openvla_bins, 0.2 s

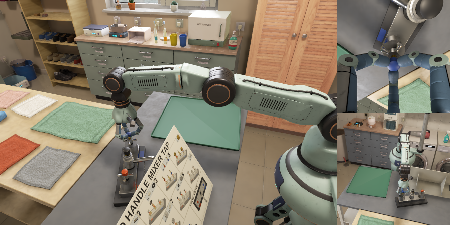R -164 94 911, 7 83 56, -100 5 4, 15, tips 0 -16 132, 14 8 132, -13 7 131. Base. Camera 738, -5 -81 -59

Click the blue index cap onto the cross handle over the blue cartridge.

128 134 132 127 128 128 0 128 128 128 128 128 128 128 128 128 128 128 128
